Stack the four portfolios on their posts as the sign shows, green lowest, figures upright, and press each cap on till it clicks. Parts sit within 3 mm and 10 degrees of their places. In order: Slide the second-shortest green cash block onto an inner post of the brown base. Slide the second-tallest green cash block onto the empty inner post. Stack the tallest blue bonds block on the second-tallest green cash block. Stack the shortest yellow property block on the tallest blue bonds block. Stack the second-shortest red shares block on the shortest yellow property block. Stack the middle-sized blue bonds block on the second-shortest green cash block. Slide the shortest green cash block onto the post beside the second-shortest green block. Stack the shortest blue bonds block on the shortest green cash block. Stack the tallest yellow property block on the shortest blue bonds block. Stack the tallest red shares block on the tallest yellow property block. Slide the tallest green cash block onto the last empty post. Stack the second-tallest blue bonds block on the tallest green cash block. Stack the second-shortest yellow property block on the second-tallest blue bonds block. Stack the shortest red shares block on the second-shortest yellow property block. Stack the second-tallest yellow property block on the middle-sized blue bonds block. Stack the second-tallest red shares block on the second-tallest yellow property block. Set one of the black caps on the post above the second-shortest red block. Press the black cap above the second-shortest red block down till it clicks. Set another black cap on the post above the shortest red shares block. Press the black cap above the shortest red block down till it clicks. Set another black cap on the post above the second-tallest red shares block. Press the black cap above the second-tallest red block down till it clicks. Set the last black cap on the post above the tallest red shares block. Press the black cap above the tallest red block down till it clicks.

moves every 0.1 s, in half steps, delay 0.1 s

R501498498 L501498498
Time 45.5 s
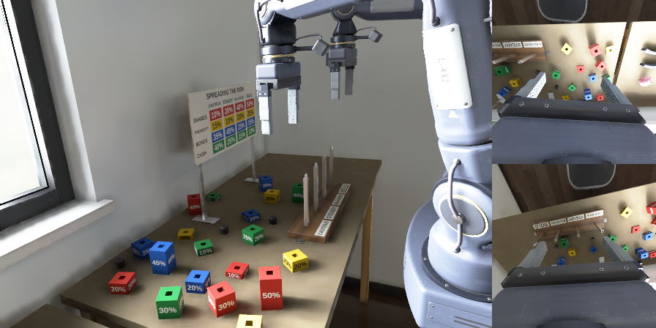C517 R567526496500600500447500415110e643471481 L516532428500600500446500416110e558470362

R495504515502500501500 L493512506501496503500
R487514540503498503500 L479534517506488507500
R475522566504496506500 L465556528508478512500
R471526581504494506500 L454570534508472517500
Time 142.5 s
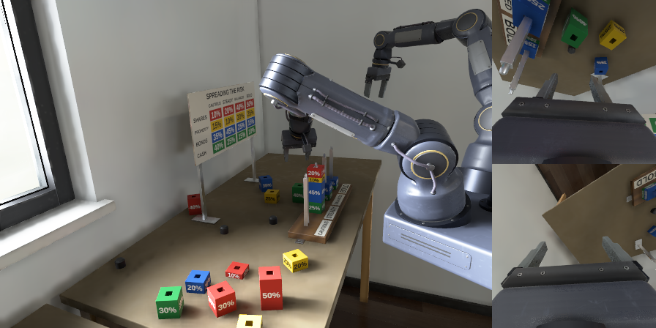C517 R631544611489599513424500435110e680484537 L537585541501582557400501501063e520509437

L418556472502536501500e457606455
L424554475501536503500e466606463
L428552475499534502500
L442542479500528500500
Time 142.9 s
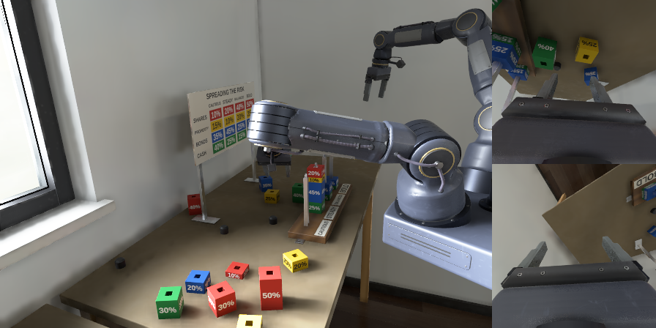C517 R631544611489599513424500435110e680483537 L520597536516582555404501527063e511530427

L466522487502518501500
L487508494
hold
L500498500499500502500
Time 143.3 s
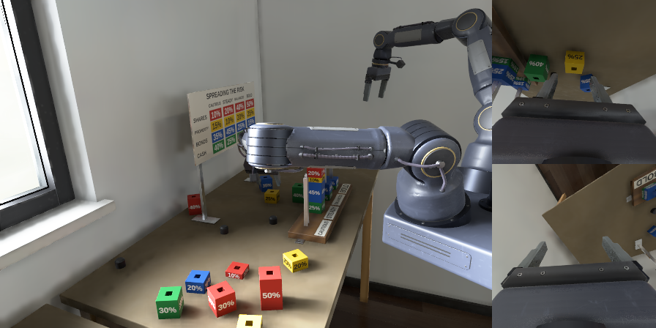C517 R631544611489599513424500435110e680483537 L513602533522581554407501537063e509541425

hold
L503498499
L503502499
L506518507
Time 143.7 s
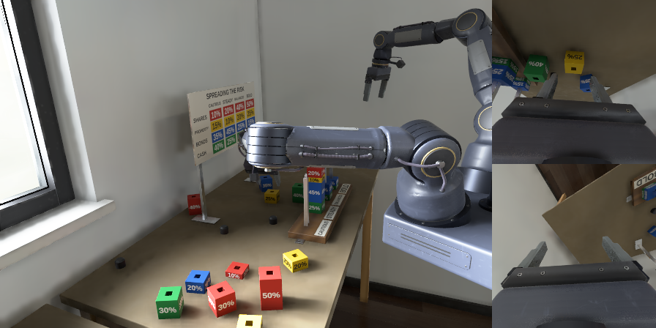C517 R631544611489599513424500435110e680483537 L513602534521582553407500537063e509540425

L509538515
L511550520
L511552520500498500491e499534528
Re497506501 L510548517e500536524
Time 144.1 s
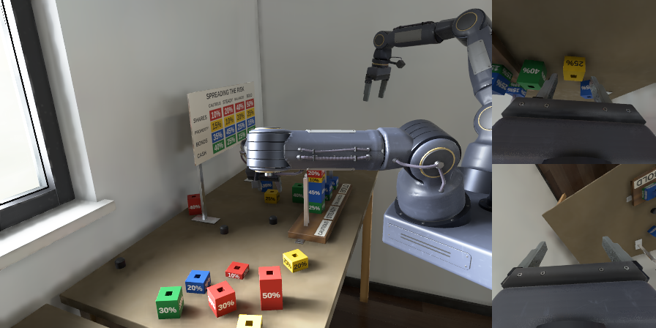C517 R631544611489599513424500435110e680483537 L515610537521582553407500537063e509544429

L508538512
L506520507
hold
hold
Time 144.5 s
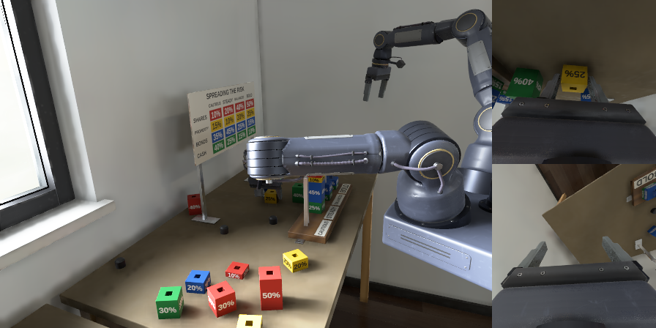C517 R631544611489599513424500435110e680484537 L516617540521582554407500536054e509549432

L501498498500500500479
hold
hold
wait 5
L504498502
